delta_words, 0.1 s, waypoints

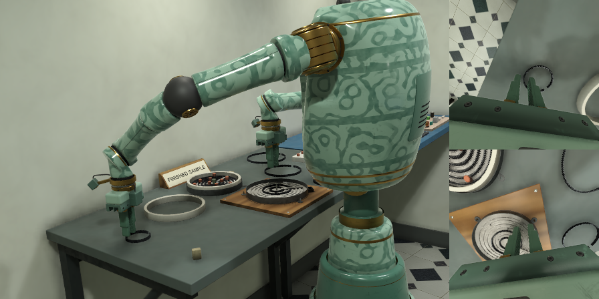R 134 460 1652, 1 100 -1, 68 0 73, 17. L -297 513 1267, -1 100 1, 38 0 93, 16. Base. Camera 551, -2 23 97, 100 7 0

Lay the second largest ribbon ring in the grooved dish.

R right 20 down 10 away 100 ccw 15 L up 1 B501499500
